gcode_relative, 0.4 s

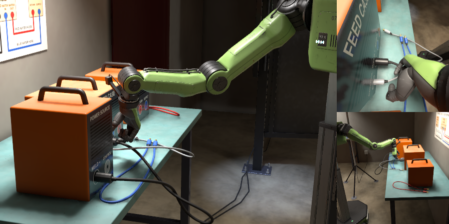R 607 -425 78, 55 -14 -82, -83 -23 -51, 18, tips 17 24 107, 17 70 108, 6 44 74, -10 41 67. Base. Camera 1367 857 588, -58 -77 -27, -80 60 1

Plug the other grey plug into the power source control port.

G91 G1 X-14.0 Y11.2 Z23.8 A-1.1 B0.0 C0.0 S17.4
M100 (index) 0.6 -1.1 0.1
